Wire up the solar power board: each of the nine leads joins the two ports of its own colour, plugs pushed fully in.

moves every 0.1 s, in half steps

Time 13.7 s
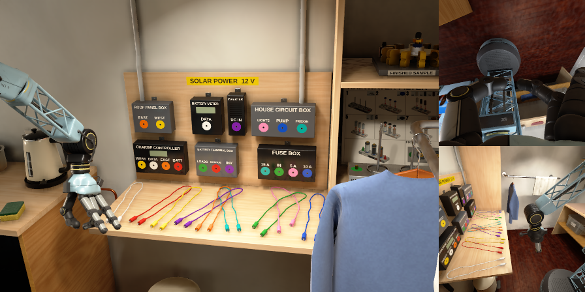C521 R386679548497594467589487455017t500478658i530623658m500519660r470623658e354537491

R502500498 B500500444
Ri500502498r500502498 B500500436
R502500500 B500500429
B500500424
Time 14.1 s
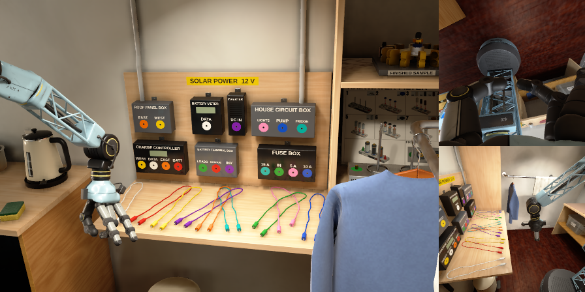C521 R402679535492594468581488443017t500478658i530625657m500519660r470625657e364537483

B500500421
R500500498 B500500420
B500500421
B500500424
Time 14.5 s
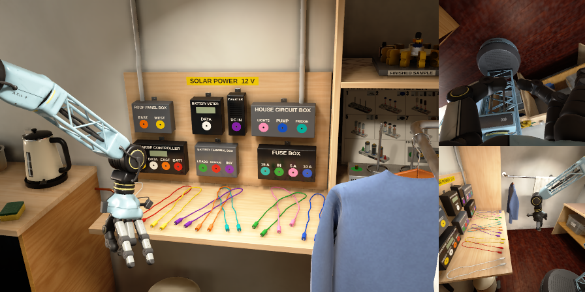C521 R424679509484594471565488425017t500478658i530625657m500519660r470625657e373537470

B500500429
B500500436
B500500444
B500500454
